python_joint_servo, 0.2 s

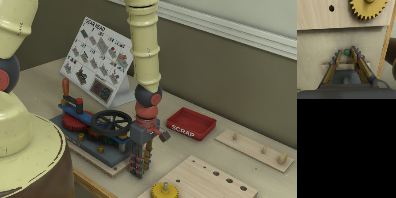R joints 24 25 45 100 0 10 -107, 429 -173 23, -1 0 -100, -99 12 1, 35. Torso joints 378. Base. Camera -412 -665 823, 76 44 -48, 54 -84 8
arm.servo_j([0.411, 0.432, 0.780, 1.752, 0.005, 0.180, -1.864])
arm.gripper.move(0.035)
torso.move(0.378)
base.move(0.000, 0.000, 0.000)

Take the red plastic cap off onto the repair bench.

arm.servo_j([0.410, 0.421, 0.777, 1.759, 0.005, 0.185, -1.864])
arm.gripper.move(0.042)
